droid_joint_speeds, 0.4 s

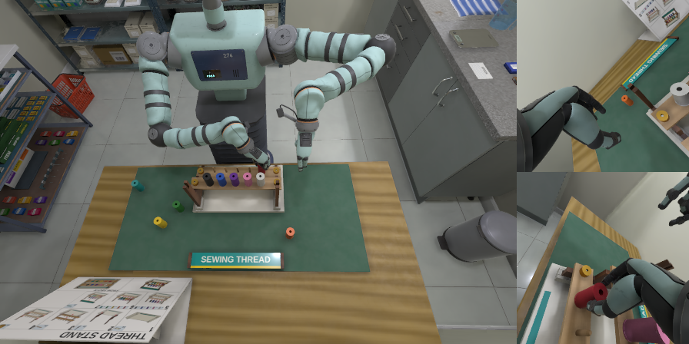R joints 60 11 -59 99 67 -88 53, 378 144 127, 0 0 -100, 51 86 0, 16, tips 13 19 105, 12 57 106, 6 37 53. L joints 70 88 -59 128 91 -82 88, 446 272 267, 0 -1 -100, -100 0 0, 25, tips 13 -13 104, 12 -66 105, 5 -36 62. Torso joints 328. Base. Camera 830 178 913, -48 -5 -88, -1 100 -5

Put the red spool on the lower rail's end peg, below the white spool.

[0.01, 0.00, 0.00, -0.01, 0.02, 0.01, -0.03, 0.67, 0.000, -0.020, 0.001, 0.000, 0.022, 0.000, 0.000, -0.001, 0.010, 0.00, 0.00, 0.00, 0.00, 0.00, 0.00, 0.00, 0.69, 0.000, 0.000, 0.000, 0.000, 0.000, 0.000, 0.000, 0.000, 0.000, 0.000, 0.000, 0.000, 0.000]
